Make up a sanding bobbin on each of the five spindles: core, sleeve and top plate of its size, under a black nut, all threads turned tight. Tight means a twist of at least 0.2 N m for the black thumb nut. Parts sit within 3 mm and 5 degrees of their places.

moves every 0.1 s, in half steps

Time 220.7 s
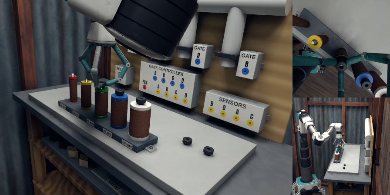C520 R470557417499600500586500450025t500482667i517509667m484509667e499499332

R497496500500384500500t500497500i502501500m498502500
R497496500502362499500t500496499i503502500m497502500
R496496498500354500500i502501500
R496496498500352500500t500499500i501501500
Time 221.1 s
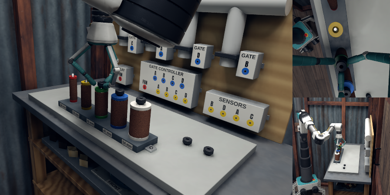C520 R470557417500600500599500513031t500478666i520511667m481511667e501495332

R497496500500352500500t500499501
R497496500500352500500m499500500
R497496500500352500500
R496496498500352500500
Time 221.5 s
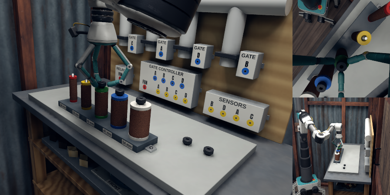C520 R470557417500600500546500589033t500477667i520511667m480511667e502492332

R497496500500352500500
R497498500500352500500
R497498500500352500500
R497498500500352500500
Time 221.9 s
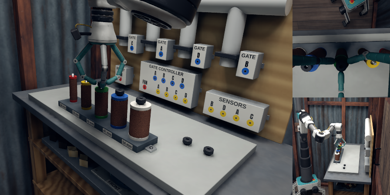C520 R470557417500600500474500597033t500477667i520511667m480511667e503489332

R497498500500352500500
R496498498500350500500
R496496498500350500500
R496498498500352500500
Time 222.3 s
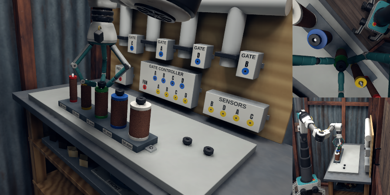C520 R470557417500600500406500534033t500477667i520511667m480511667e504487332

R497496500500352500500
R497498500502352499500
R497498500502352499500
R497498500502352499500
